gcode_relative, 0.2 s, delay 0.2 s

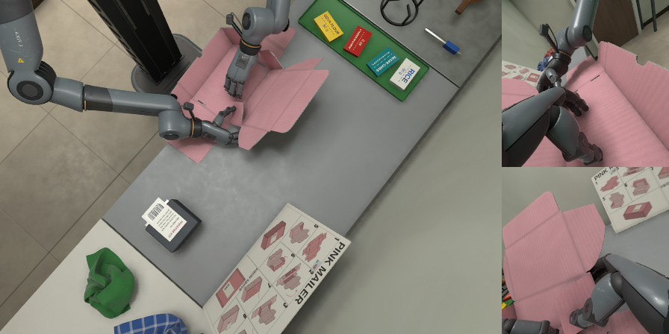R 560 -99 44, 11 90 -41, 98 -16 -9, 70, tips 17 7 124, 28 91 125, 6 96 125, -17 92 121. L 460 4 18, 1 0 -100, -22 98 -1, 70, tips 17 -3 124, 27 -89 125, 6 -89 124, -16 -90 121. Base. Camera 767 -300 1011, -8 11 -99, 77 64 1

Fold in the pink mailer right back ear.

T1 G91 G1 X1.9 Y2.3 Z-0.1 A-0.1 B0.0 C0.2 S63.3
T1 M100 (middle) 0.0 -1.1 0.0
T2 G91 G1 X0.0 Y0.0 Z0.0 A0.0 B0.0 C0.0 S55.1
T2 M100 (thumb) 0.0 -4.7 -0.3
T2 M100 (index) 0.0 2.7 -0.1
T2 M100 (middle) 0.0 1.2 -0.1
